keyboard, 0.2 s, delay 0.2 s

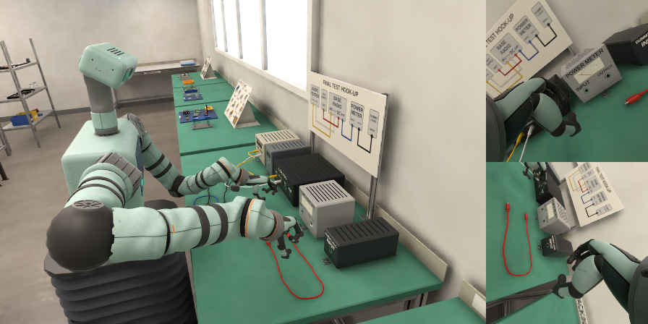R 87 502 589, 33 94 -2, 57 -18 80, 15, tips 14 20 90, 14 59 91, 5 36 62. L 54 600 983, 38 92 -7, -89 34 -31, 15, tips 14 -20 91, 14 -59 92, 5 -36 62. Base. Camera 1553, -3 42 91, 100 7 0

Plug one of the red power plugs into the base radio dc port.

R> a1 r1 L> a1 w1 B 1 -24 -0.7
